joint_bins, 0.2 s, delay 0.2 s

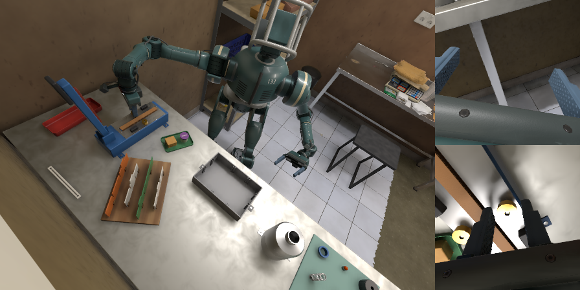R joints 115 77 -100 86 -85 105 55, 422 -498 888, 0 0 -100, -71 -71 0, 33. L joints -32 30 22 120 -64 43 -104, 382 277 744, 76 -65 -7, -61 -67 -42, 110. Torso joints 208. Base. Camera 975 -131 1585, -59 3 -81, -21 96 19

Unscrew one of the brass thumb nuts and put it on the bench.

124 128 132 128 127 129 213 77 128 128 128 128 128 128 128 255 128 128 128 128
